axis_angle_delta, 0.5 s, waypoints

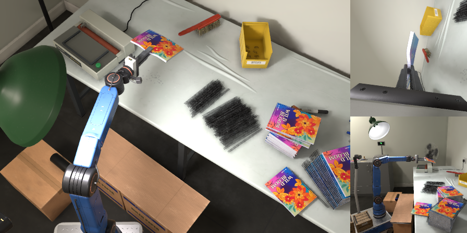R 1020 -341 300, 81 -58 -6, -4 6 -100, 9. Camera -282 -444 1759, 53 -1 -85, -1 -100 1

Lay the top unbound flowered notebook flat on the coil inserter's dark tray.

position: 6.3 18.5 -2.4; rotation: -0.92 0.38 -0.03 0.8; gripper: 0.0
